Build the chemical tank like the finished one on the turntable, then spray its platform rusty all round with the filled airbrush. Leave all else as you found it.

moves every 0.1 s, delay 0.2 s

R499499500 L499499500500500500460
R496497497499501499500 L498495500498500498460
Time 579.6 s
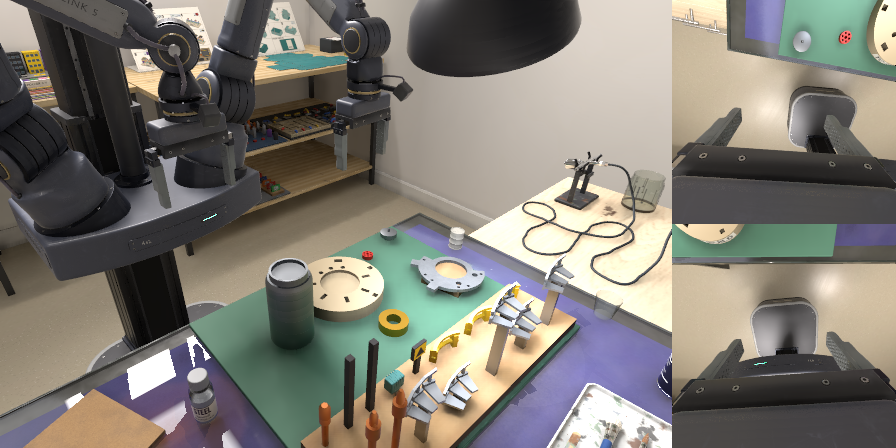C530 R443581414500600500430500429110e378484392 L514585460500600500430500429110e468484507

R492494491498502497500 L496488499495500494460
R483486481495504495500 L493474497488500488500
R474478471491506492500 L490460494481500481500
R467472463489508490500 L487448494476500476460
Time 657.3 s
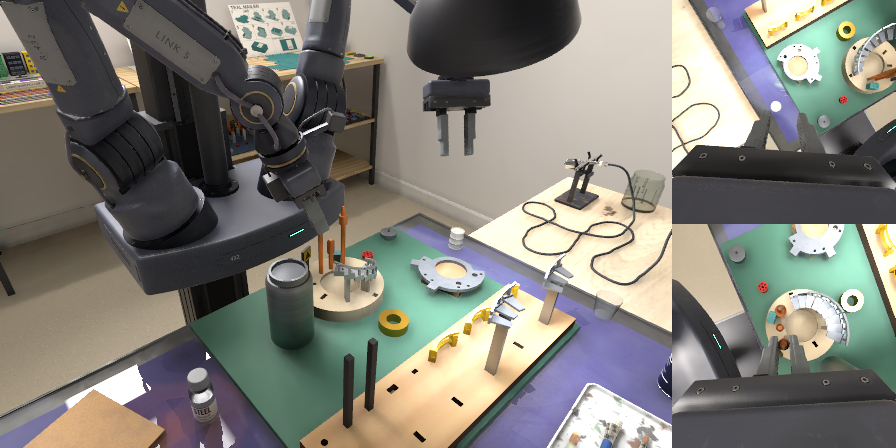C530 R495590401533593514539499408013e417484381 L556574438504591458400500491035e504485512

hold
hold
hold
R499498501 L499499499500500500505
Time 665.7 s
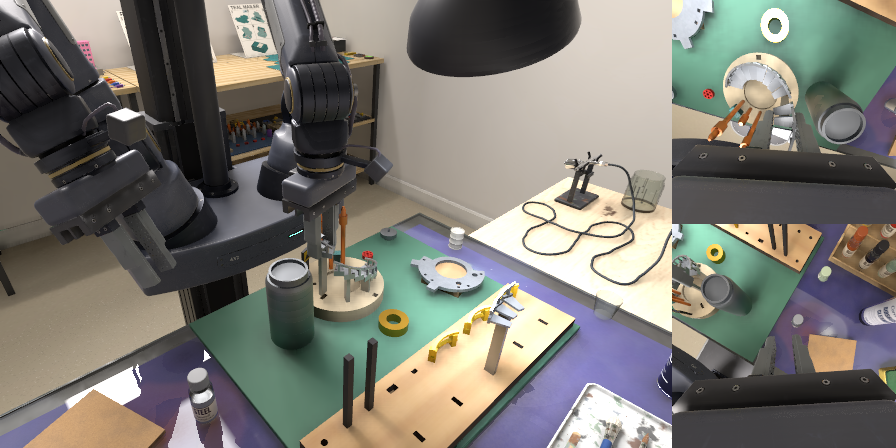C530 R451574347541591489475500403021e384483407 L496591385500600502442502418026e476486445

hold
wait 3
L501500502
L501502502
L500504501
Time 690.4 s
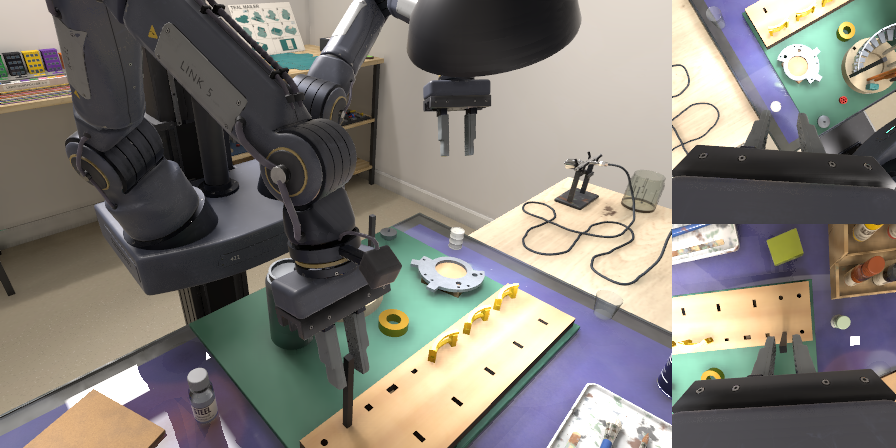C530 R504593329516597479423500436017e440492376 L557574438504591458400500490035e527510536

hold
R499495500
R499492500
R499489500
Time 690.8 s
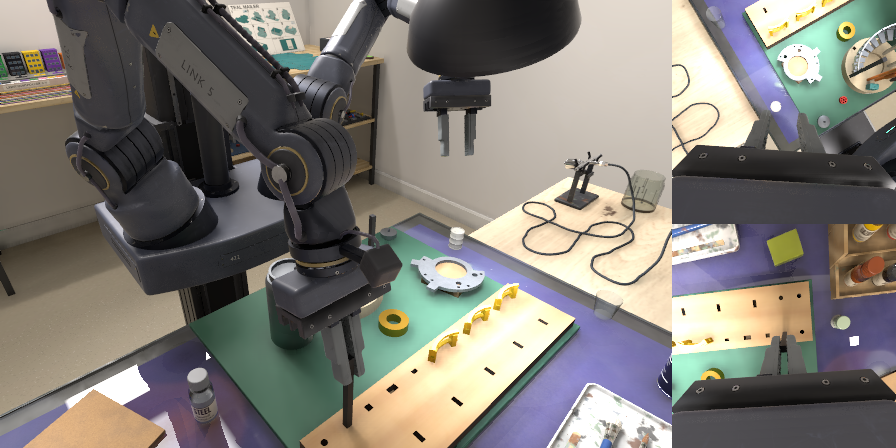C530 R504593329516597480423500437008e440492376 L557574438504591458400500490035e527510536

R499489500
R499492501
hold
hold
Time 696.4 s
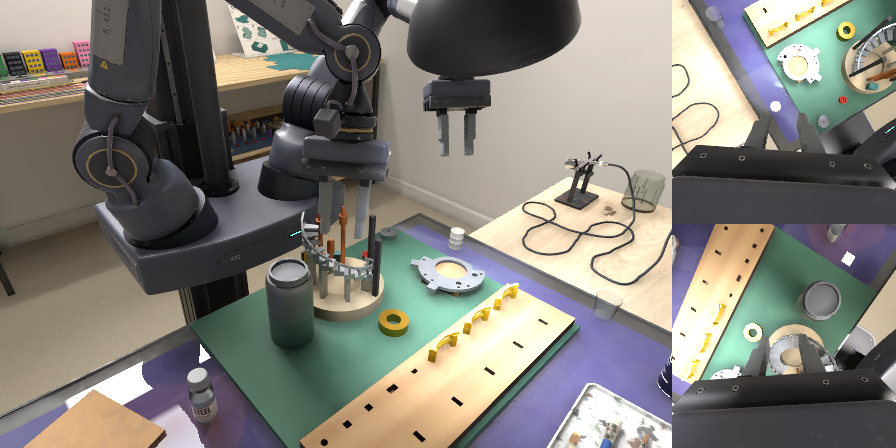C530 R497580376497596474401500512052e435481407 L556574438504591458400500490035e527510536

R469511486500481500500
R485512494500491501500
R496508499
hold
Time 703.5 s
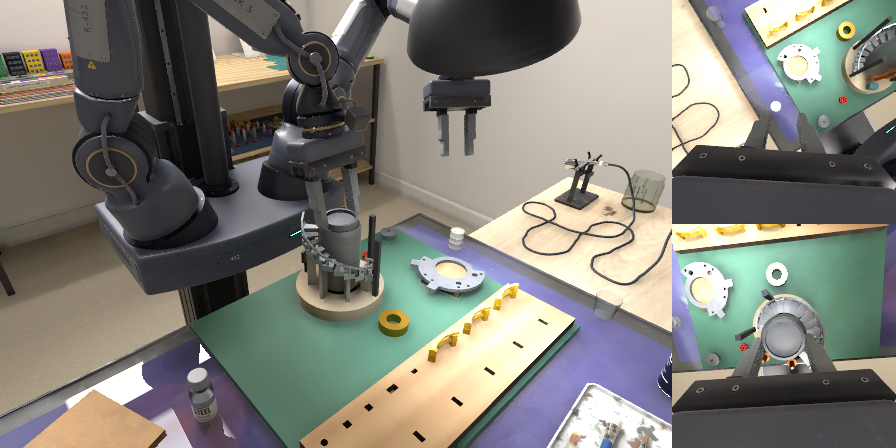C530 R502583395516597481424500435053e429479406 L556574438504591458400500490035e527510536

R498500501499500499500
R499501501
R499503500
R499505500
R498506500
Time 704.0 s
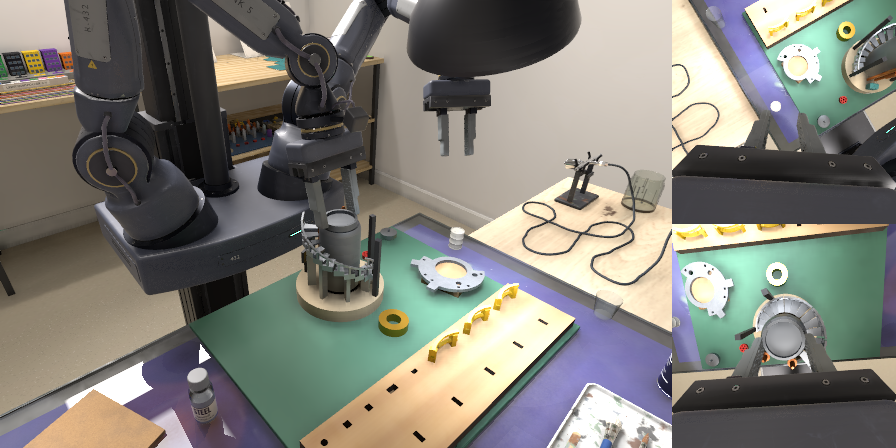C530 R502584396517597481424500435053e430479407 L556574438504591458400500490035e527510536

R498504500
hold
hold
R499501500500500500510
R499501500500500500508
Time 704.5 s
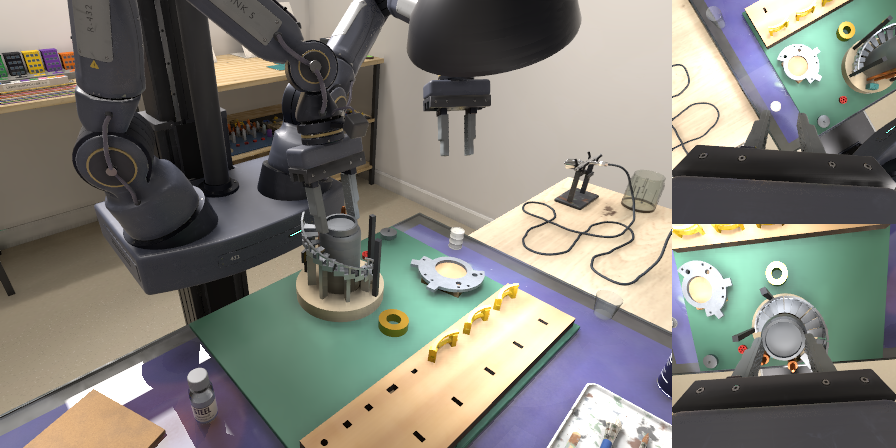C530 R502586396517597480424500435053e431480407 L556574438504591458400500490035e527510536

hold
hold
hold
hold
Le496494498
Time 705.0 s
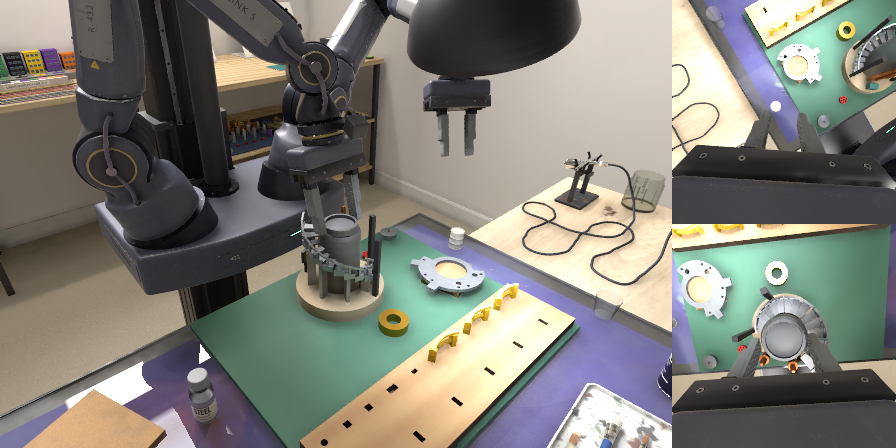C530 R502586396517597480424500435061e431480407 L556574438504591458400500490035e527510536

Le487483492
Le480475487
Le479474485
Le480475484
R499499500 L499499500500500500540e482478483
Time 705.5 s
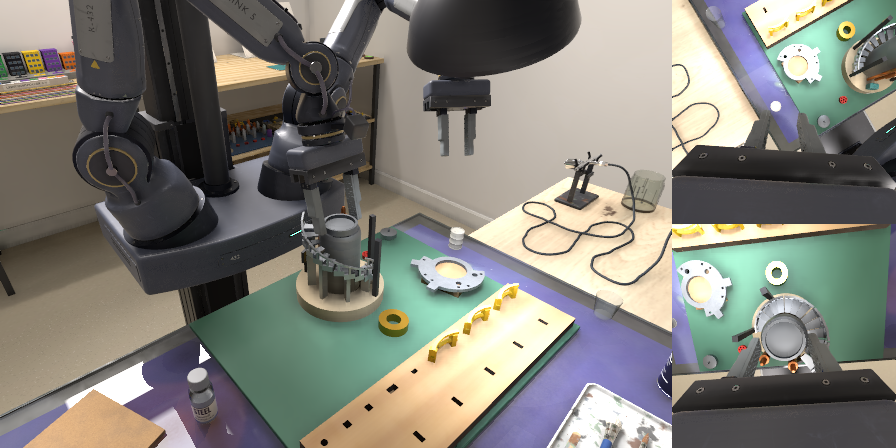C530 R502586396517597480424500435061e431480407 L556574438504591458400500490035e520502531

R498493500 L498498496501497500540e486481482
R498485499 L498497490503491500540e491482477
R494474495500498499500 L497498478508480502540
R487469488499496499500 L495501466512468503540
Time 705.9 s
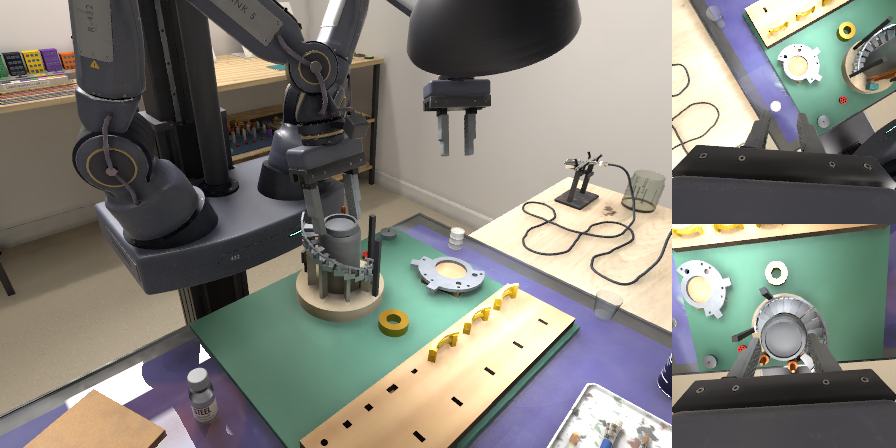C530 R502585396517597480424500435061e429479407 L556573437505591459401500487035e514494523

R473476475498492498500 L493505458514461506540
R461489464497488498500 L491510455513458508540
R455498458497485497500 L491523458511461509530
R455499458497484497500 L491538463509465509500
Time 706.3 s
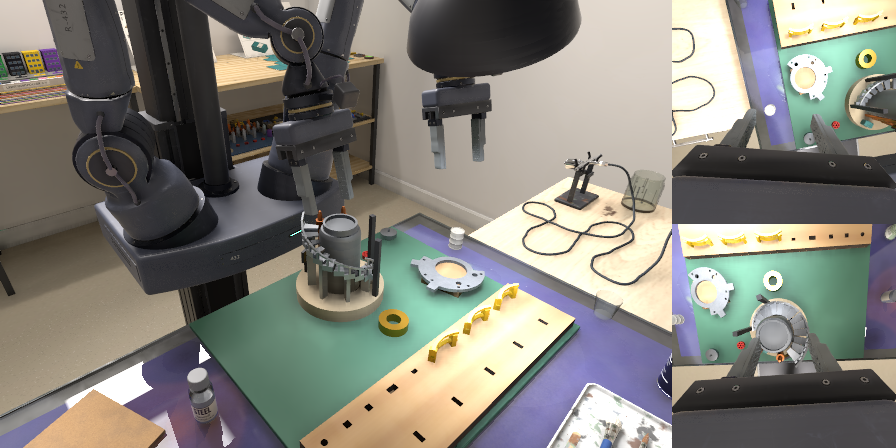C530 R494575389520596480430500429061e412478400 L555575423513597479417499445086e509480488

R454499458497484497500 L493550470507471508500
R454499458497485497500 L494555476505477507500
R454499458497485496500 L495554481503482506500
R454498459497484496500 L496550485501485505500
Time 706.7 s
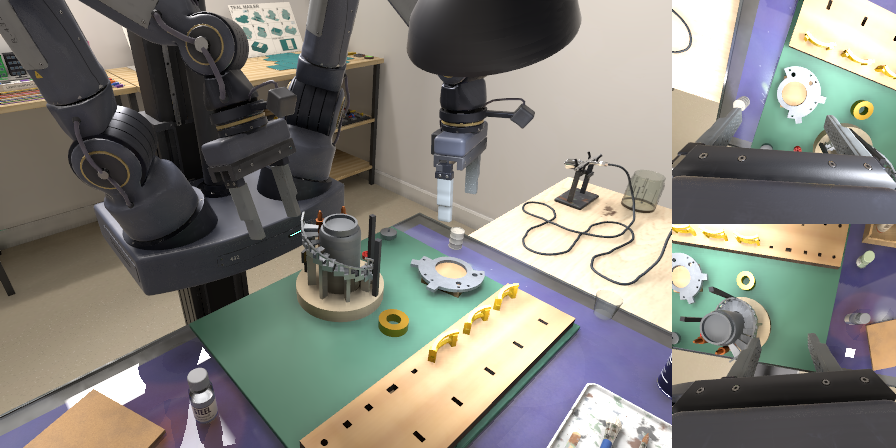C530 R476574371529594482447500415061e389483396 L552591408507600497451501413109e508484452

R457498461498485496500e464515505 L497537491500491503500
R460498464498486497500 L499525496500495502500
R471499473498489498500 L500511499
R480499483498493499500
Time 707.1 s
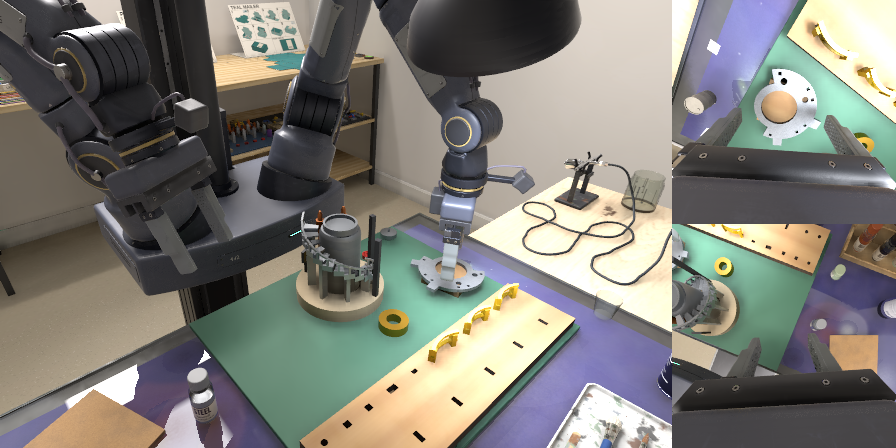C530 R458574354538591487466501406061e373489398 L550609403501600500467501406109e512493438

R490499492
R497499498500499500500
R500499500
hold
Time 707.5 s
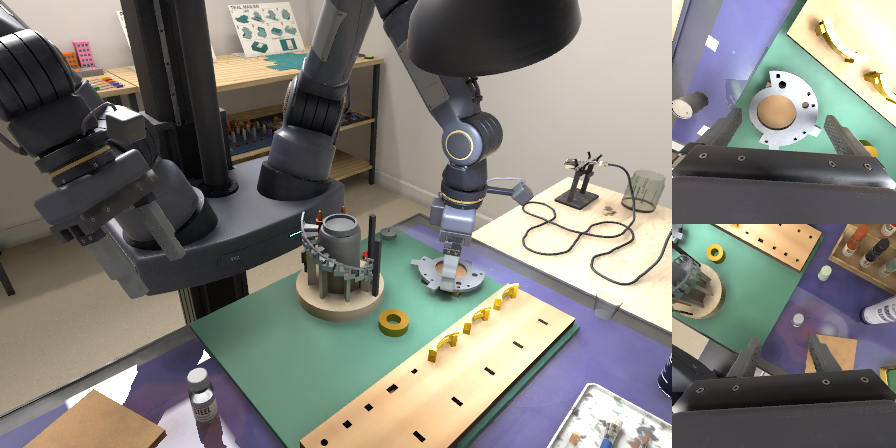C530 R451574347541590489475500403061e370490399 L550611402500600500468500405109e513493437

hold
hold
R501499502
L500500502
R501499502
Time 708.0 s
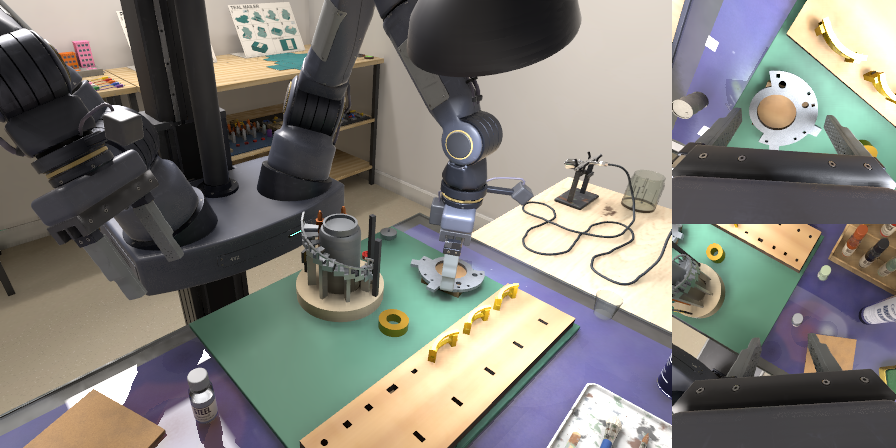C530 R451574347541591490475500403061e370490399 L550611402500600500468500405109e513493437

hold
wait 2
L501504501
L501509500499501500500
L501512500
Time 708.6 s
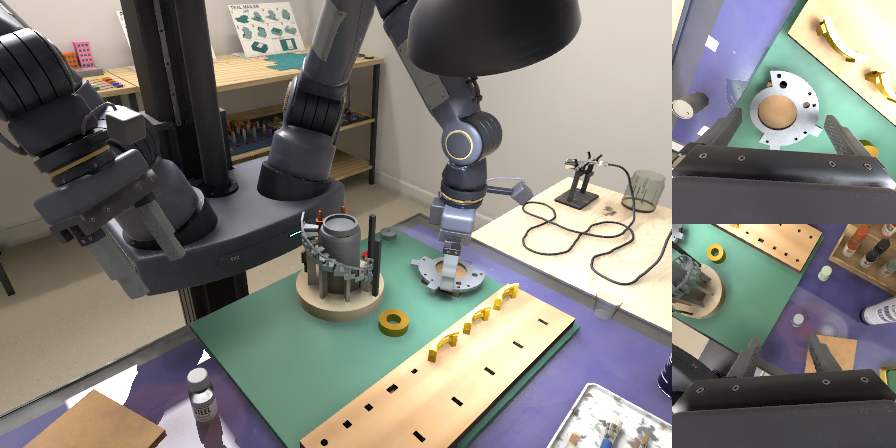C530 R451574348541591490475500403061e371490399 L550612403500600500468500405109e513493437

L500511501
L500507501
hold
hold
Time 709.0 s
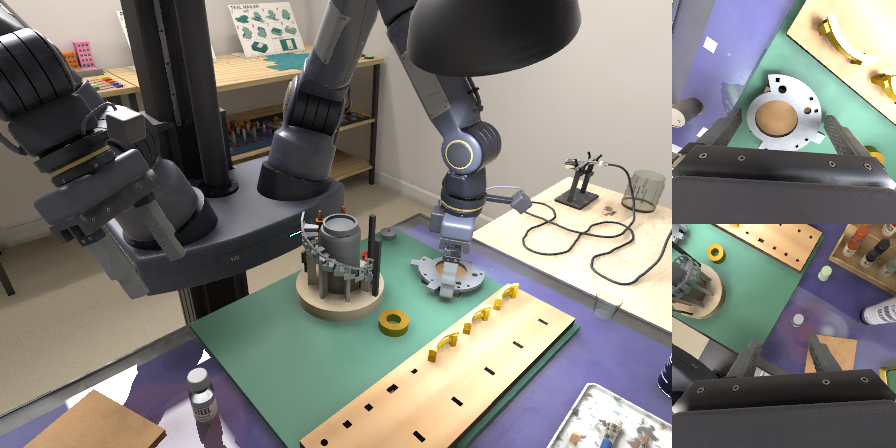C530 R451574348541591490475500403061e371490399 L551616402500600500467500406109e515496435

L500499501500500500479
hold
hold
hold
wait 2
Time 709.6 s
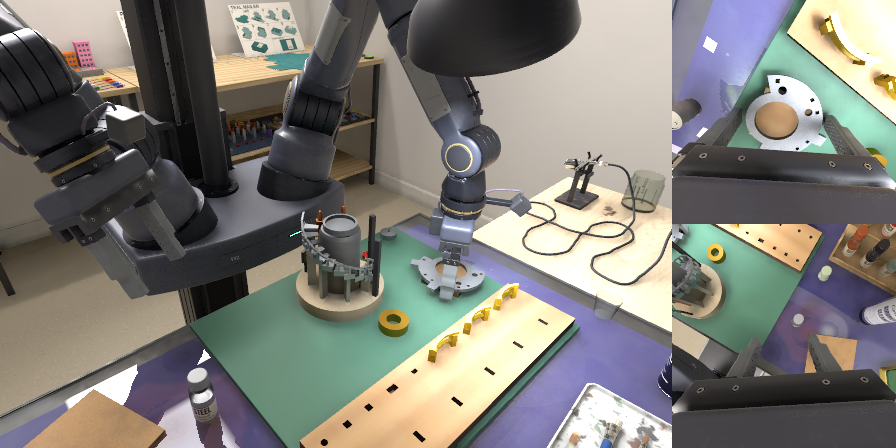C530 R451574348541591490475500403061e370490399 L551616402500600500467500406096e516496435

hold
L500496501500500500494
L500492501
L500489501
L499489501
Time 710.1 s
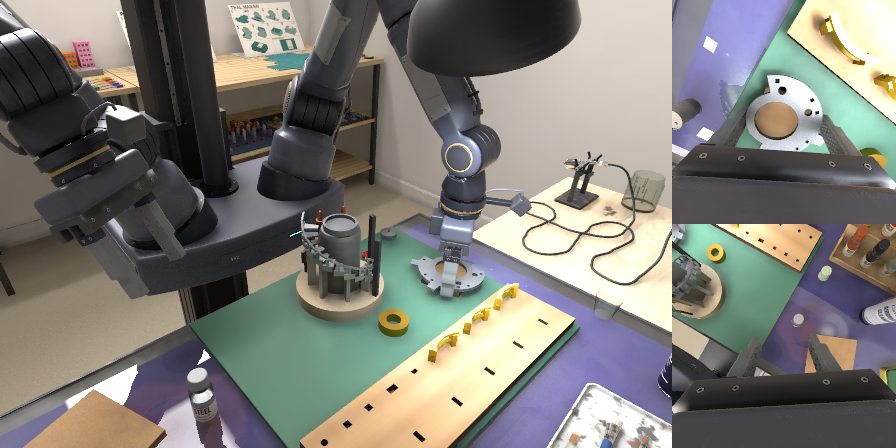C530 R451574348541591490475500403061e371490399 L551616403500600500467500406093e515495436

L499492501
hold
hold
hold
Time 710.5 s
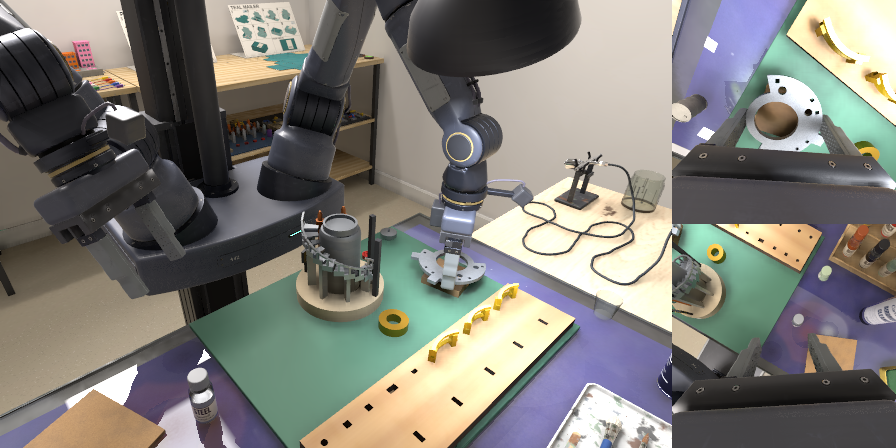C530 R451574348541591490475500403061e371490399 L551612403500600500467500406093e514493437

L500493501500501500500
L498484500500505500500
L491474499500518500500
L484469499500531500500
L479465499500542500500
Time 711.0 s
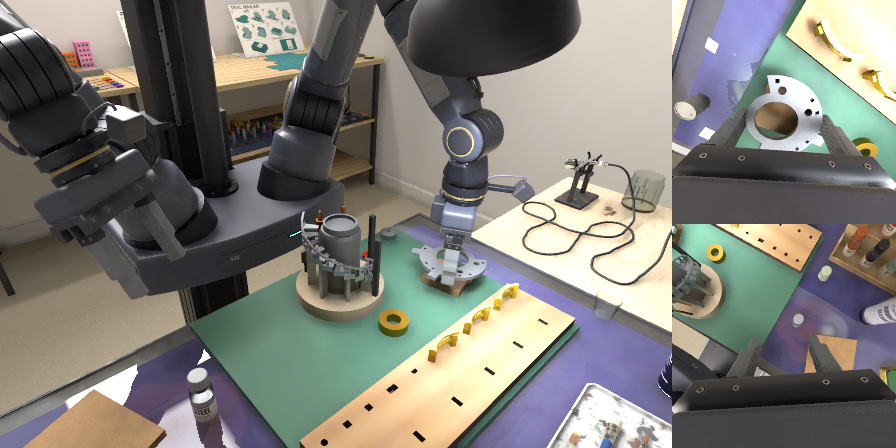C530 R451574348541591490475500403061e371490399 L550608402500600500463500407093e512491441

L477465499500546500500
L476465498500549500500
L476468498500548500500
L476473498500549500500
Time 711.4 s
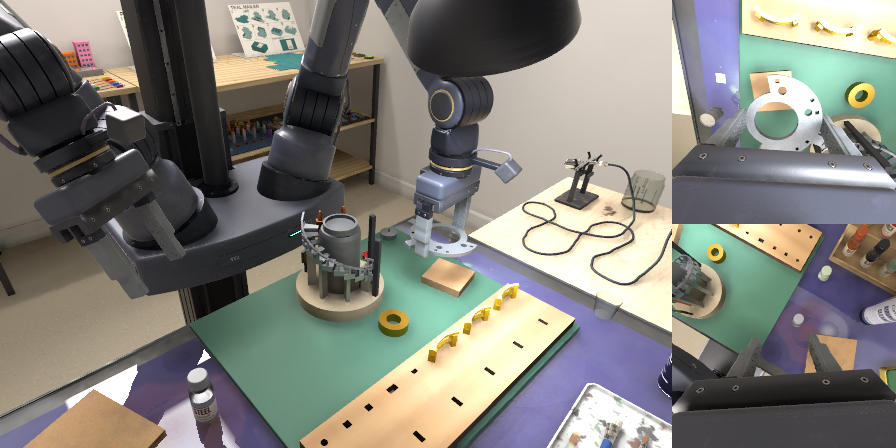C530 R451574348541591490475500403061e371490399 L542594402500600500417500444093e511484455

L476479499500548500500
L476485499500548500500e499497513
L476490499500549500500
L476493498500548500500
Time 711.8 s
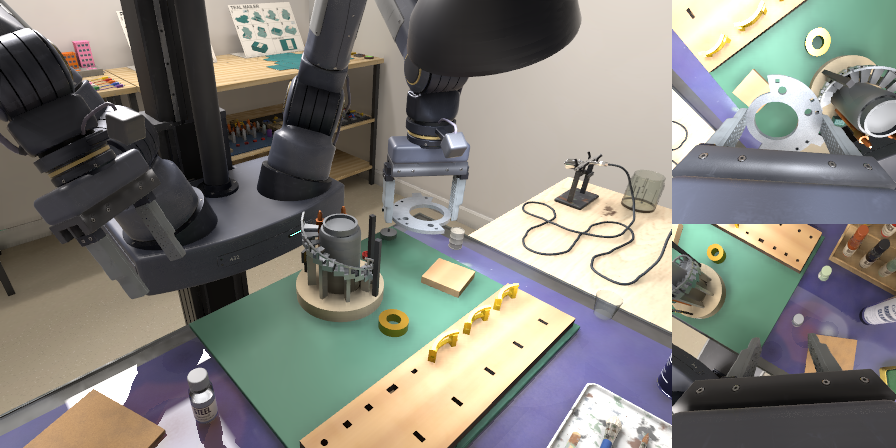C530 R451574348541591490475500403061e371490398 L532584400500600500401500510093e511482463

L476494498500549500500
L476494498500548500500
L476494499500548500500
L476494499500548500500
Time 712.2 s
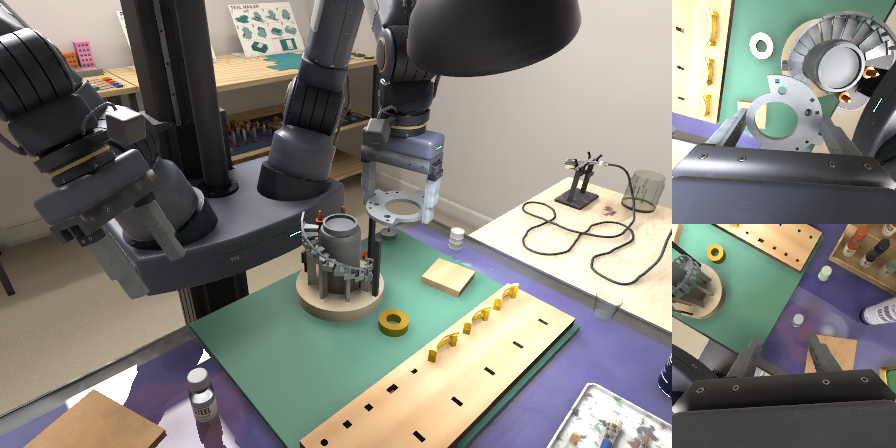C530 R451574348541591490475500403061e371490398 L522581399500600500430500571093e512482466

L476494499500549500500
L476494499500548500500
L476494498500548500500
L479497499500543501500
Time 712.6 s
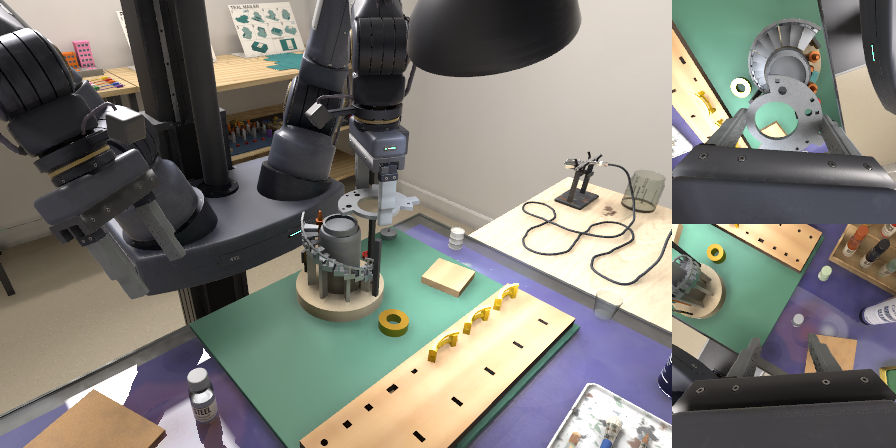C530 R451574348541591490475500403061e371490398 L512579398500600500491500600093e513482467

L481501499500539501500e499500495
L488508500500525500500
L494512500500512500500
L499510501
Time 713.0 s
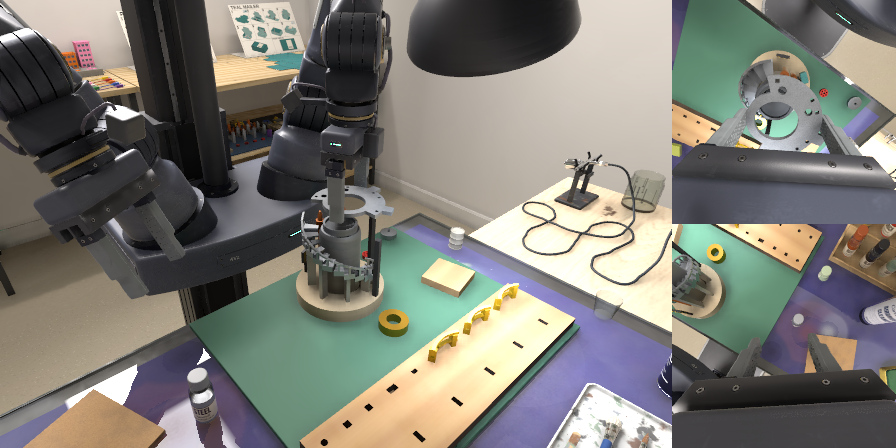C530 R451574348541591490475500403061e371490398 L504579397500600500547500588093e513482465

L500505501
L500502501499500500500
hold
hold
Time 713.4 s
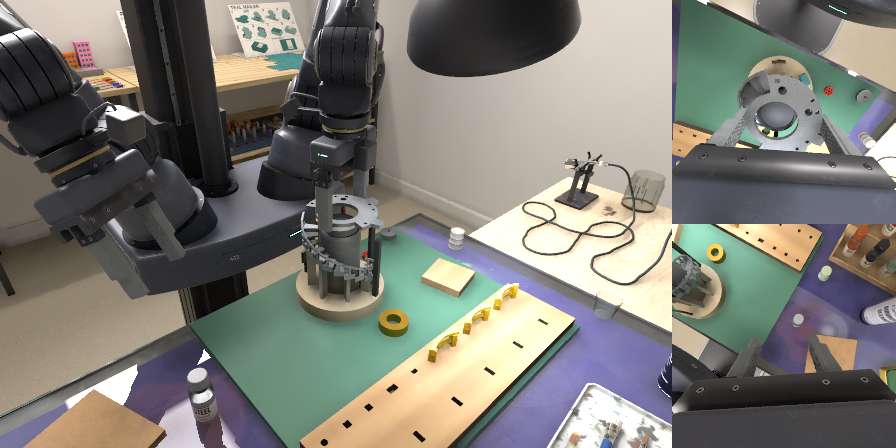C530 R451574348541591490475500403061e371490398 L504582397499600500552500585093e513482463

hold
L499500501497500494500
L500502501494500489500
L499503502494500491500
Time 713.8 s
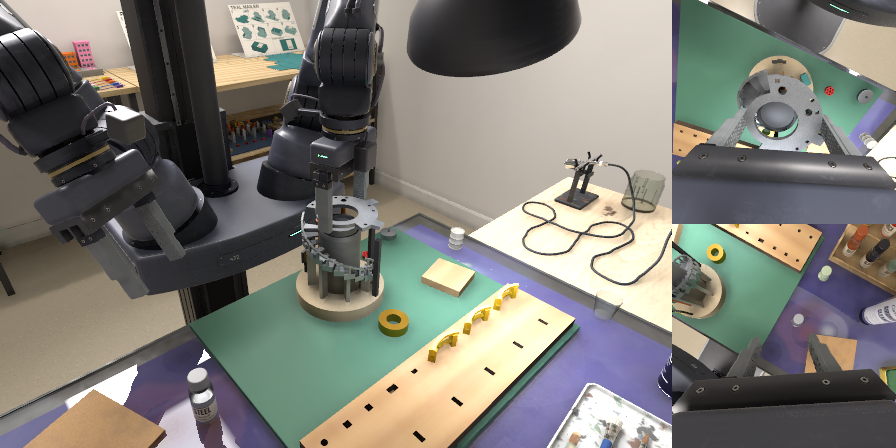C530 R451574348541591490475500403061e371490398 L504583397500600499552500585093e512482464

L499504502497500496500
L500504502
L500503501
L500502501
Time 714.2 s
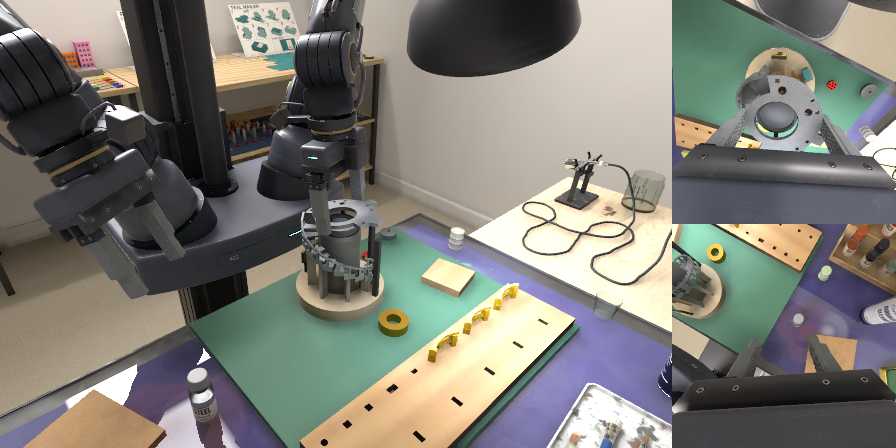C530 R451574348541591490475500403061e371490398 L503584397511599493552500585093e510481464

L501501500
L502500500
L502500500500500501500
L501501501502500503500
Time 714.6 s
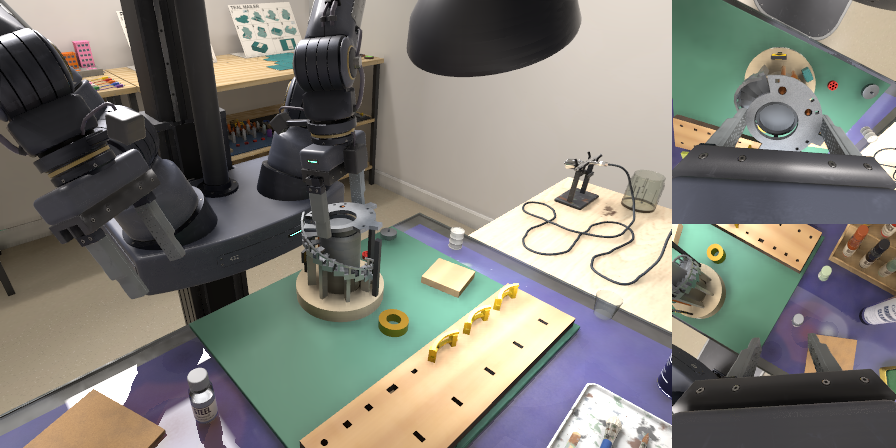C530 R451574348541591490475500403061e371490398 L504585397511599493552500585093e510482464

L500502501503500505500
L498503502503500504500
L497502503
L498502503500500501500
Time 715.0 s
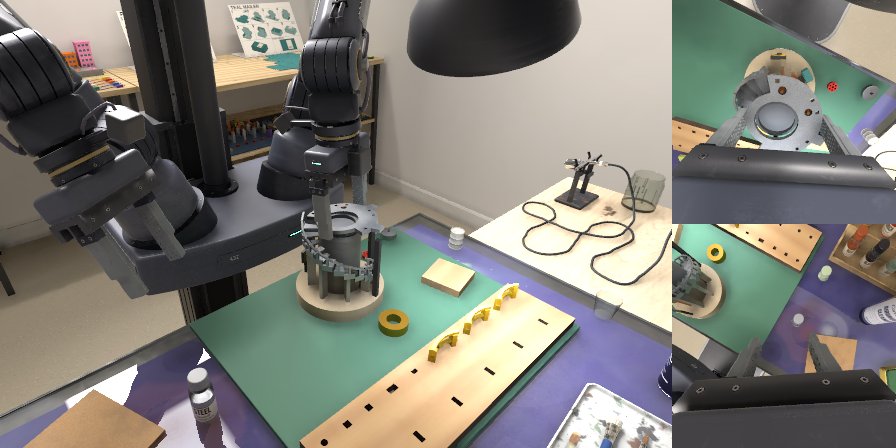C530 R451574348541591490475500403061e371490398 L504586397506600496552500585093e512482462

L499503502501500502500
L500504501502500503500
L500504500503500504500
hold
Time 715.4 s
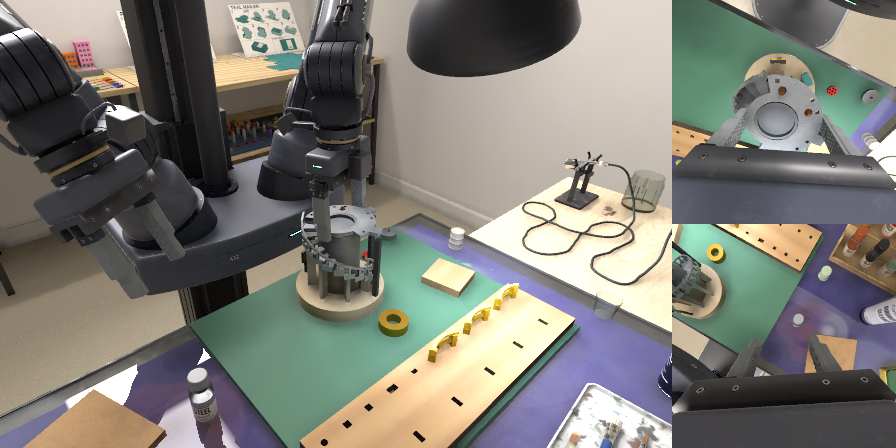C530 R451574348541591490475500403061e371490398 L503587397503600498552500585093e512483461

L500501501
hold
hold
L500501501500500500510
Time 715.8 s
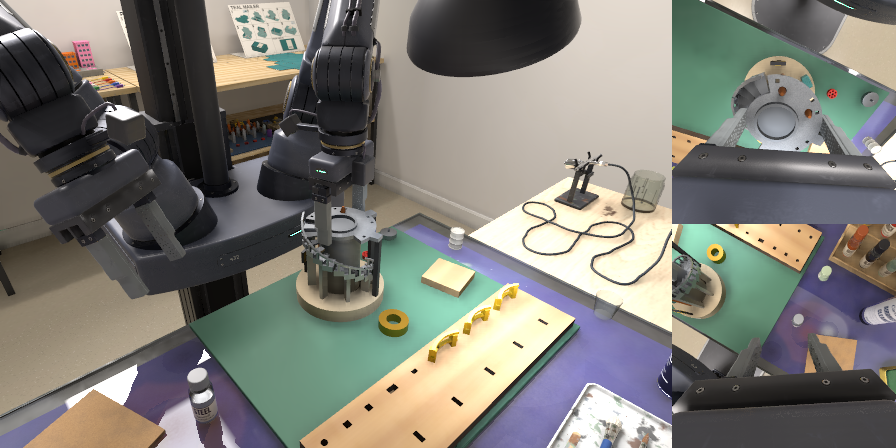C530 R451574348541591490475500403061e371490398 L503588397500600500552500585093e513483460

L500501501500500501508
hold
L500501501499500500500
hold
hold
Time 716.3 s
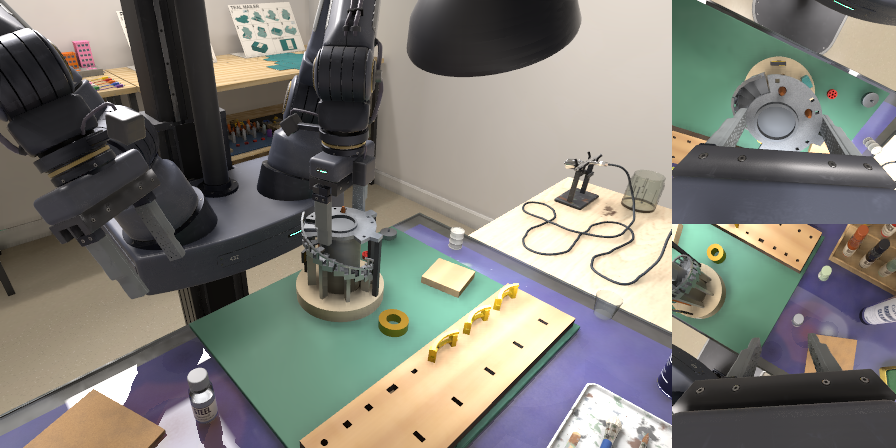C530 R451574348541591490475500403061e371490398 L503588397500600500552500585103e513483460

L500495501
L500488501
L503477502501499500500
L508466502501497501500
